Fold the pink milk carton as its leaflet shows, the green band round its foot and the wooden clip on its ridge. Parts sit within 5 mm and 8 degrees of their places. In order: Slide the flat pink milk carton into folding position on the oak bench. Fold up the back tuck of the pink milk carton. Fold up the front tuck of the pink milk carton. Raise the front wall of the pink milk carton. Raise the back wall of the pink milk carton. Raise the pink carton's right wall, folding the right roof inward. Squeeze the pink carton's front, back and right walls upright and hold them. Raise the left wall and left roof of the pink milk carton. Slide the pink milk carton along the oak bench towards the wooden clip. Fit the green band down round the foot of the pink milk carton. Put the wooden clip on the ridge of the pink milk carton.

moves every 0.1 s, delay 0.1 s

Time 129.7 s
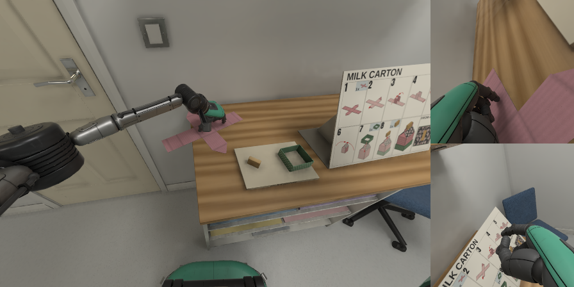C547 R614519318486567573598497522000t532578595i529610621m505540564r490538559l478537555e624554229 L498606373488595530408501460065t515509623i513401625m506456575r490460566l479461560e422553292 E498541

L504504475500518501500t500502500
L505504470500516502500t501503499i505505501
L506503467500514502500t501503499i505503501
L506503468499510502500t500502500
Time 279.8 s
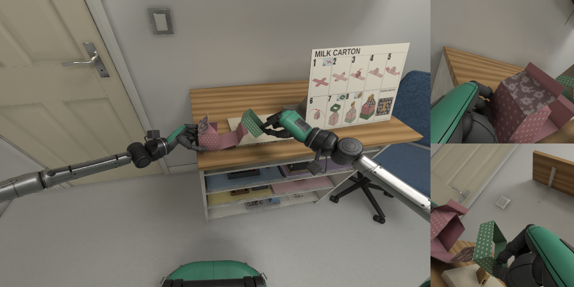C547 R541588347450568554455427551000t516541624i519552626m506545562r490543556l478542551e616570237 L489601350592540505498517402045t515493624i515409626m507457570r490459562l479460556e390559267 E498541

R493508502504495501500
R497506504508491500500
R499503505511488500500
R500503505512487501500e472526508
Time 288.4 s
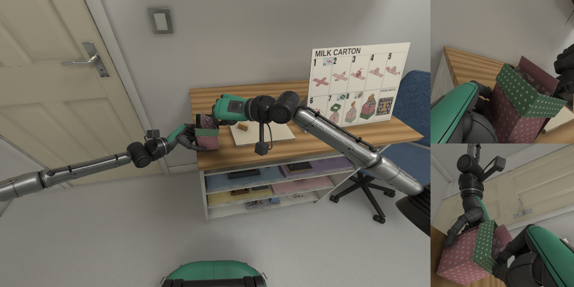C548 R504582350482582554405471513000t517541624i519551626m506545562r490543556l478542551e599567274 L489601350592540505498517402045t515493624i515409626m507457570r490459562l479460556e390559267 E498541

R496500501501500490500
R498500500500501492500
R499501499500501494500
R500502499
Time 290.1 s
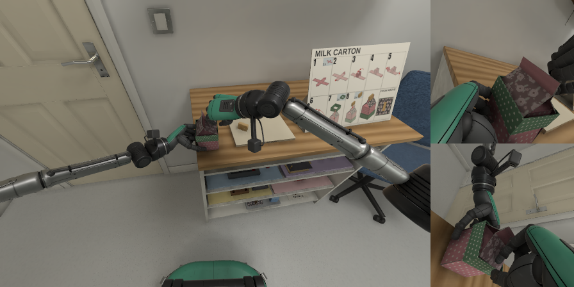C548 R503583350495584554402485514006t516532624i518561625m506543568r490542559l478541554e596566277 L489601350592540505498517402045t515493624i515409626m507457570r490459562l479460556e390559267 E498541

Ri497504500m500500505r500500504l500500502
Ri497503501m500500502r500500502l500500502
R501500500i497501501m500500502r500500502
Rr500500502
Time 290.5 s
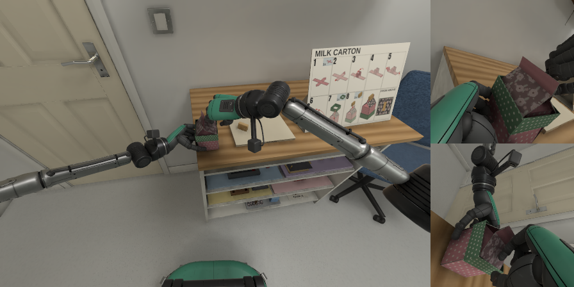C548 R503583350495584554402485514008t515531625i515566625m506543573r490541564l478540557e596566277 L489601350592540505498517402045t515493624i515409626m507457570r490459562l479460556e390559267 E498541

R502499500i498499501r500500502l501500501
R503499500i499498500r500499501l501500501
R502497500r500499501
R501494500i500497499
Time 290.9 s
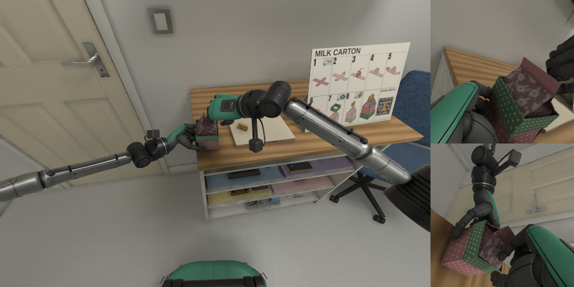C548 R504583350495584554402485514008t515531625i515565626m506543574r490541566l479540559e597565277 L489601350592540505498517402045t515493624i515409626m507457570r490459562l479460556e390559267 E498541

R503489500
R507484500 Lt501500500i499500500
R516479500i500499500 L499499500498499500500t500501500i500499500
R529476501 L498499500493498501500t500502500i500498500
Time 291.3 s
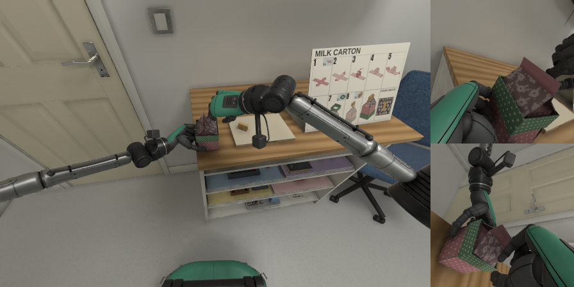C548 R506578350495584554402485514007t515531625i515563625m506543574r490540566l479540559e599563277 L489601350592540505498517401045t515493624i515409626m507457570r490459562l479460556e390559267 E498541

R541478502 L497498499489497501500t500503500i501497500
R548485502 L496496500488496502500t500503500i500497500
R545492502 L497498500491497502500t500510501i500493499m500500502r500500502l500500501
R537496502 L499499500495498501500t500510501m500500503l500500502
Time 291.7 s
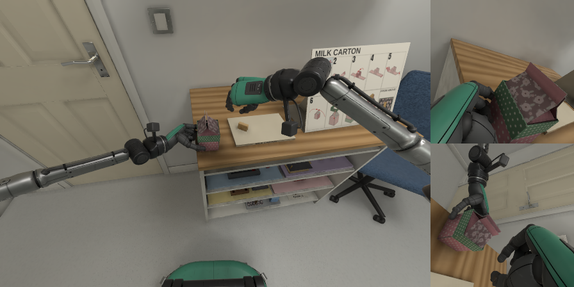C548 R523570350495584555402485514007t515531625i515562625m506543574r490540566l479540559e609557269 L488600350591542503503502400051t515497624i515405626m507457570r490459562l479460556e389559265 E498541

R524498502 Lm500500503r500500502
R511499501 Lt500503500m500500502r500500502l500500502
R502499500 L500496500r500500502
L500490500m500500501
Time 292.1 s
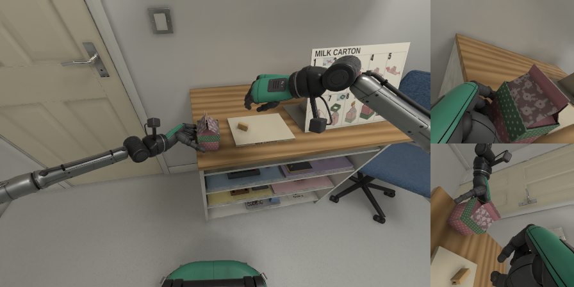C548 R532569351495584555402485514007t515531625i515562625m506543574r490540566l479540559e613555266 L488600350590543503504500400063t515507625i515400625m507457573r490459565l478460558e389560264 E498541

L500481500l501501501
L500472501
L500466501
L500464501
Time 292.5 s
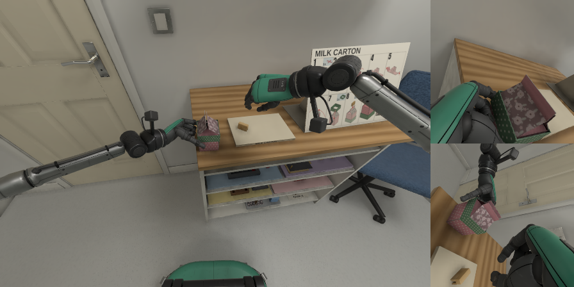C548 R532569351495584555402485514007t515531625i515562625m506543574r490540566l479540559e613555266 L488591350590543503504500400063t515507625i515400625m507457574r490459566l479461560e387557264 E498541

L500468501
L500476501
L500485500
L500493500
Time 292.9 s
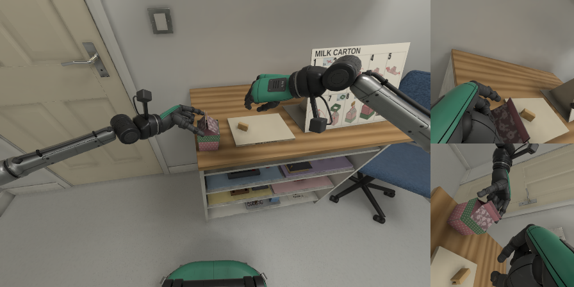C548 R532569351495584555402485514007t515531625i515562625m506543574r490540566l479540559e613555266 L488580350590543503504500400063t515507625i515400625m507457574r490459566l479461560e386554264 E498541

hold
L500500500
hold
R499500501500498500500t500495500i500506500 L500501500t500496500i500506501
R498501503501495500500t500490500i500510500 L500502499t500491500
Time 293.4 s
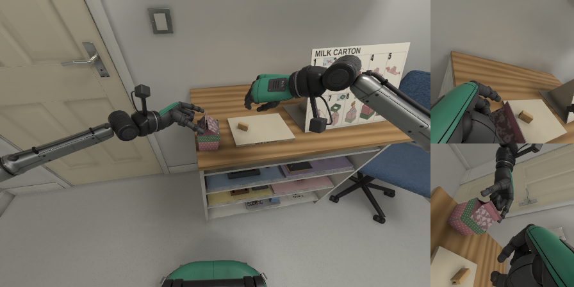C548 R532569351495584555402485514007t515531625i515562625m506543574r490540566l479540559e612555266 L488579350590543503504500400063t515506625i515400625m507457574r490459566l479461560e386554264 E498541

R496503506501491499500 L500504499500499500500t500495500i500505500
R493504508502486499500 L500504499500498499500t500498499i500503499
R492505510502483498500 L500504499t500498499i500503499
R493506510503482498500 L500503499501499500500t500496500i500503500
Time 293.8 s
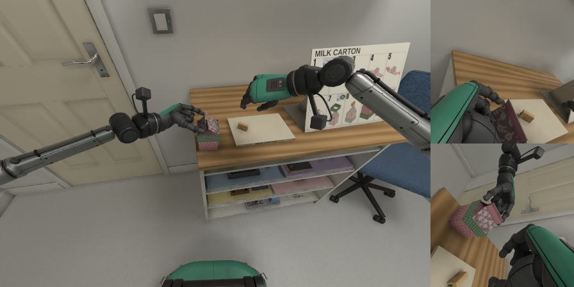C548 R529571354487583555401486498021t515522625i515572625m506543574r490540566l479540559e608557270 L488580350591542505505500400052t515500624i515408625m507457574r490459566l479461560e386555263 E498541

R494506509503482499500 L500503499501499500500t500499500i500501500
R495505509503482499500e486501514 L501503499500499500500
R496505508502482498500 L501504499500499500500i500499500
R497506508502482498500 L500505500
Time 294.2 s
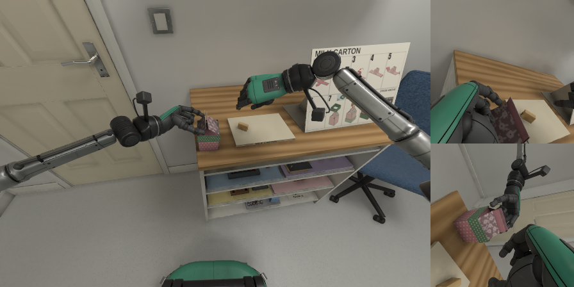C547 R526573358475581553405489472022t515521625i515572625m506543574r490540566l479540559e602558276 L488582350591542506507500400050t515498624i515409625m507457574r490459566l479461560e386558262 E498541

R499508507503482498500 L500507500
R500507508503481498500 L500508500
R502507508503481498500 L500510500
R503508508503482498500 L500511500
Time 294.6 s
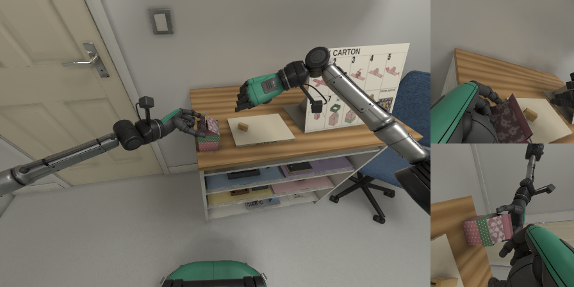C547 R526576361463580547416492447022t515521625i515572625m506543574r490540566l479540559e595559283 L488585350591542507507501400050t515498624i515409625m507457574r490459566l479461560e387559262 E498541

R504508507503482498500 L500512499
R505507507502482498500 L500514499
R507508508502482498500 L500515499
R508509508502482498500 L500517500
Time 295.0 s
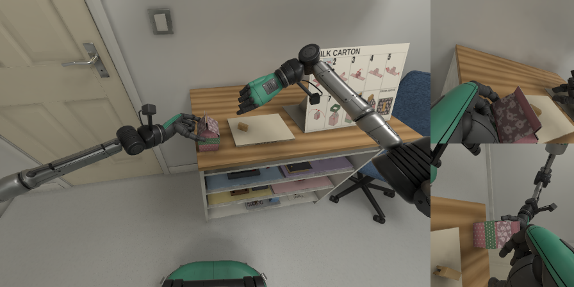C547 R527580364453579539432496426022t515521625i515572625m506543574r490540566l479540559e586555290 L488591350591542507507501400050t515498624i515408625m507457574r490459566l479461560e388561262 E498541

R508513507502485499500 L500515500
R506522505502489499500 L499511500
R504528503501493499500 L500506499
R502525501501497499500
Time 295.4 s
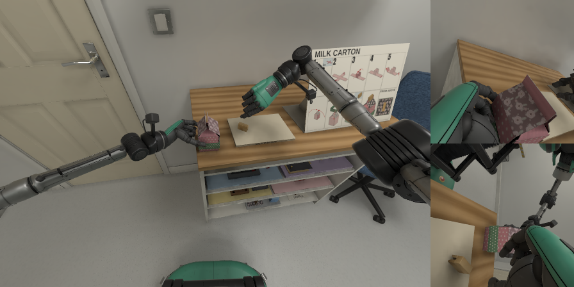C547 R530587366447579531448499414022t515521625i515572625m506543574r490540566l479540559e578553294 L488596350591542507507500400050t515498624i515408625m507457574r490459566l479461560e389563262 E498541

R501517500
R500508500
L500500500
R500499500
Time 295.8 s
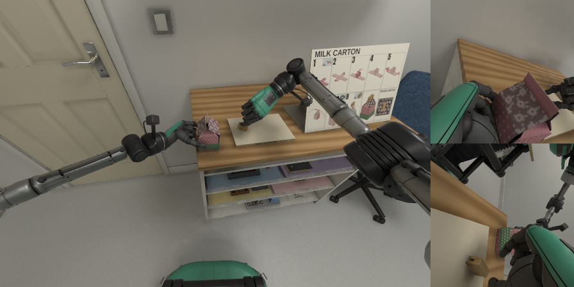C547 R530594366447579531450500414022t515521625i515572625m506543574r490540566l479540559e577554294 L488597350590542507507501400051t515498624i515408625m507457574r490459566l479461560e389563262 E498541

hold
L500500500t500498500i500502500
L500501500t499498500
L500503500t499498500i500501500
L500504500t499498500
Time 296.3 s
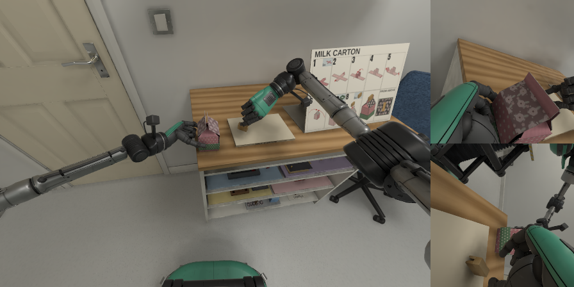C547 R530593366447579531449500414022t515521625i515572625m506543574r490540566l479540559e578555294 L488597350591542507507501400050t515498624i515409625m507457574r490459566l479461560e389564262 E498541

L500503500t499497500
L500503500i499501500
L500503499i499502500
L500503499499500500500
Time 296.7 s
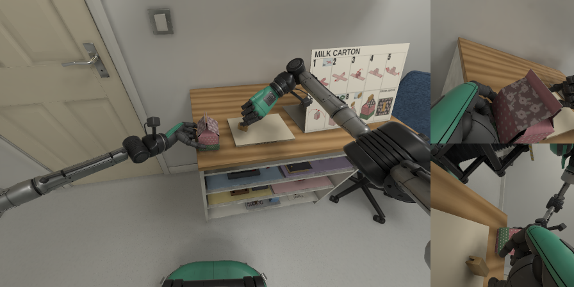C547 R530593366447579531449500414022t515521625i515572625m506543574r490540566l479540559e578555294 L488599350591542507507500400049t515497624i515409625m507457574r490459566l479461560e389564262 E498541

L500502500
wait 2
Li501503500
Li501503501
L500501500
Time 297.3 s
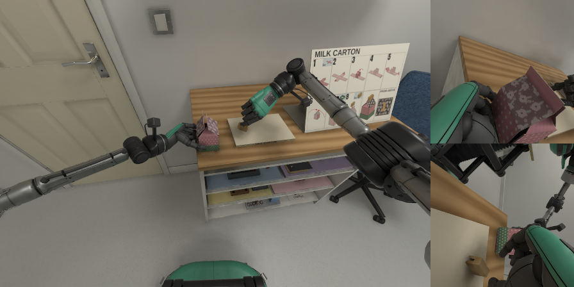C547 R530593366447579531449500414022t515521625i515572625m506543574r490540566l479540559e578555294 L488600350591542506507500400049t515497624i515409625m507457574r490459566l479461560e389564262 E498541

L500502499
L500503499
L500503500
L500503500i499503500
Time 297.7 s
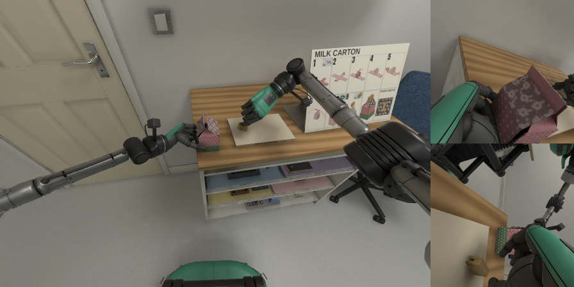C547 R530593366447579531449500414022t515521625i515572625m506543574r490540566l479540559e578555294 L488600350591542506507500400049t515497624i516409626m507457574r490459566l479461560e390564262 E498541

L500503500
L500503500t499497501
Li500503500
hold
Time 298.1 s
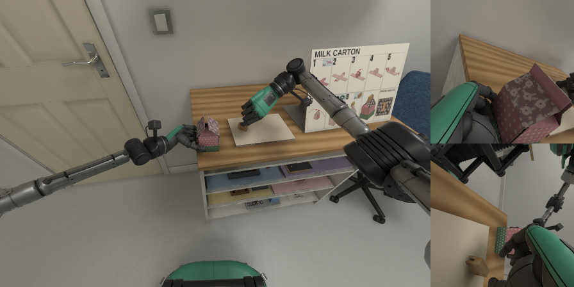C547 R530593366447579531449500414022t515521625i515572625m506543574r490540566l479540559e578555294 L488602350591542506507500400048t515497625i515410625m507457574r490459566l479461560e390564262 E498541

hold
Li500504500
R500502500 Lt500499500i500502500
R501507501500501500500 Lt500499500i500499500
R501513501500502500500 Lt500501500
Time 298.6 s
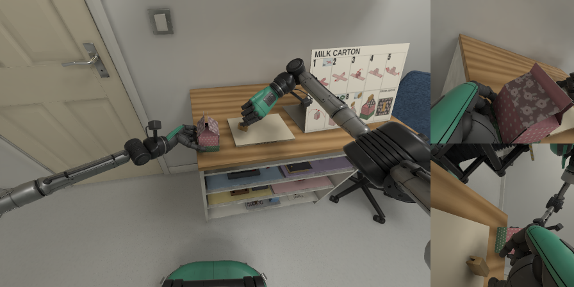C547 R530595366447579531449500414022t515521625i515572625m506543574r490540566l479540559e577555294 L488602350591542506507500400049t515497625i515410625m507457574r490459566l479461560e390564262 E498541

R501517501500502500500 L499498500t500502500i500498500
R501516501 L498497500t500503500i500498500
R500512501500501500500 L498497500t500503500i500497500
R499507500 L499497499i500496500
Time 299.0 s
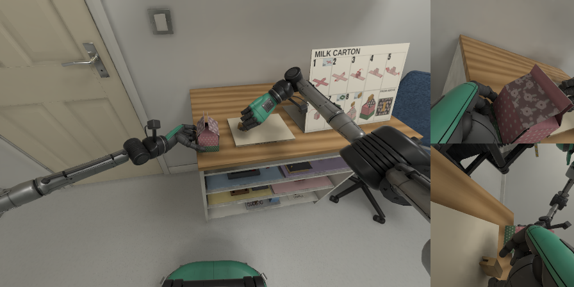C547 R531601367448579533447500415022t515521625i515572625m506543574r490540566l479540559e576557293 L487601350590542506507500400053t515500625i515407625m507457574r490459566l479461560e389564262 E498541

L499497499501499501500t500502500
L495494499i500498500
L490489499500500500500
L484481499501501500500t500496500i500506500
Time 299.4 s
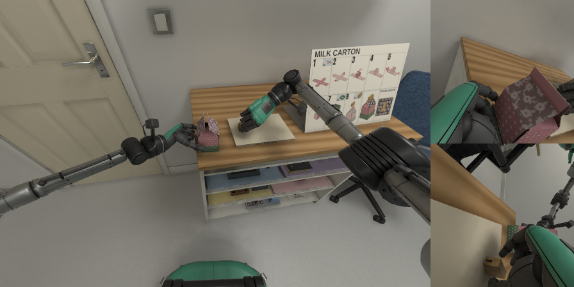C547 R531602367448579533447500415022t515521625i515572625m506543574r490540566l479540559e576557293 L485598350590543507508500400057t515502625i515404625m507457574r490459566l479461560e388562261 E498541

L479475499502503502500t500492497i500512491e483456504
L482476498504505505500t500490491i500512488e486446509
L489482499506506507500t500489485i501511484e494444515
L496489499507508509500t501490485i502510490e502447518
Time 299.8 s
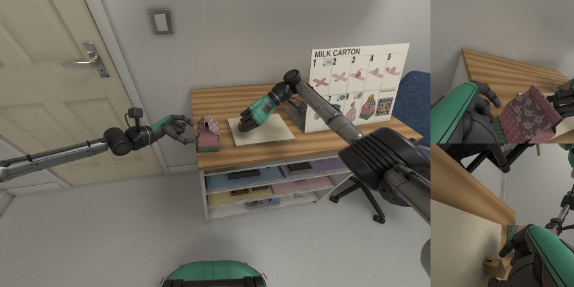C547 R531602367448579533447500415022t515521625i515572625m506543574r490540566l479540559e576557293 L478590349588547504502506400036t515490616i515420613m507457574r490459566l479461560e383543264 E498541

L498491500509509511500t501489490i501509495e507451518
L498491500509510512500t500495496i500502499e509457514
L499490500510510512500t500497499i500503500e510462511
L499490499510511512500t500501500i500501500e511465509
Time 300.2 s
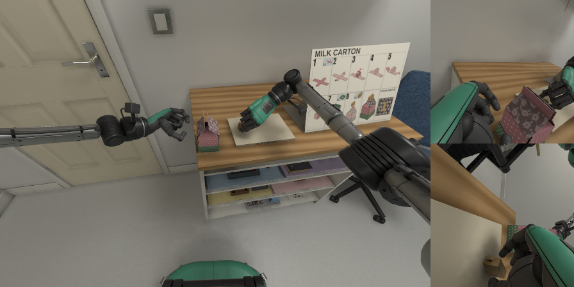C547 R531602367448579533447500415022t515521625i515572625m506543574r490540566l479540559e576557293 L477587349580560500486519403024t516481607i516427608m507457574r490459566l479461560e386525269 E498541

Re502498501 L500490500510511513500t500498499i500504499m500500499r500500499l500500499e512468508
L500490500510511513500t500497500i500501500m499500500r500500501l500499500e511473506
L500492499510511513500t500498499i500502499r500501500l500500499
L501489500511511512500t501500500i500499500m500500501r500500501l500500501
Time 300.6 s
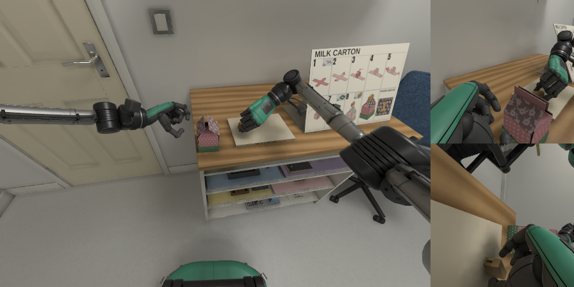C548 R531602367448579533447500415022t515521625i515572625m506543574r490540566l479540559e577557293 L477583348567574499467528410020t516478606i517430607m506457574r490460566l479461559e390514272 E498541

L500490499511511512500t501499500e509481502
L500491499510511512500e508483501
L500491499510511512500t500499500
L501490499510511512500
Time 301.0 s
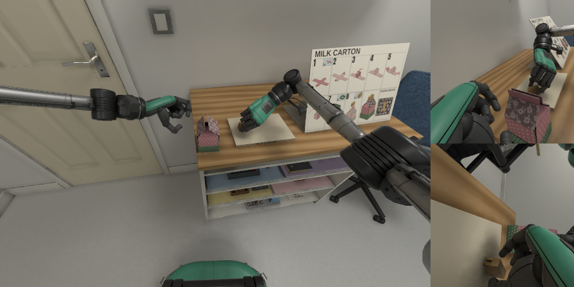C547 R531602367448579533447500415022t515521625i515572625m506543574r490540566l479540559e577557293 L477580348553585502448534422020t517477606i517429607m506457574r490460566l478461560e394506272 E498541

L501491498510510512500
L503491498510510512500
L505493500510511512500
L507494501510511512500
